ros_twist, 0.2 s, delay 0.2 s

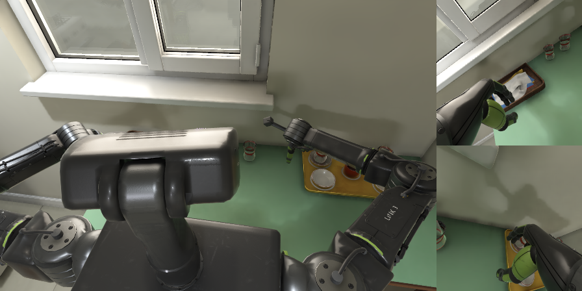R 577 -218 102, 2 6 -100, 90 -44 0, 67, tips 15 6 124, 24 87 125, 7 88 126, -10 40 65, -21 39 59. L 409 317 180, 2 -12 -99, -100 5 -2, 21, tips 15 -29 124, 23 -65 126, 7 -65 125, -10 -40 66, -21 -39 60. Base. Camera -108 -97 819, 68 16 -71, 17 -98 -5

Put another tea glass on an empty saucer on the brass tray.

right_twist: {linear: {x: 0.024, y: 0.163, z: -0.055}, angular: {x: 0.00, y: 0.00, z: 0.00}}
right_gripper: {position: 0.067}
right_thumb: {thumb_x: 0.000, thumb_y: 0.000, thumb_z: 0.000}
right_index: {index_x: 0.000, index_y: 0.000, index_z: 0.000}
right_middle: {middle_x: 0.000, middle_y: 0.000, middle_z: 0.000}
right_ring: {ring_x: 0.000, ring_y: 0.000, ring_z: 0.000}
right_little: {little_x: 0.000, little_y: 0.000, little_z: 0.000}
left_twist: {linear: {x: 0.000, y: 0.000, z: 0.000}, angular: {x: 0.00, y: 0.00, z: 0.00}}
left_gripper: {position: 0.021}
left_thumb: {thumb_x: 0.000, thumb_y: 0.000, thumb_z: 0.000}
left_index: {index_x: 0.000, index_y: 0.000, index_z: 0.000}
left_middle: {middle_x: 0.000, middle_y: 0.000, middle_z: 0.000}
left_ring: {ring_x: 0.000, ring_y: 0.000, ring_z: 0.000}
left_little: {little_x: 0.000, little_y: 0.000, little_z: 0.000}
cmd_vel: {linear: {x: 0.000, y: 0.000}, angular: {z: 0.00}}
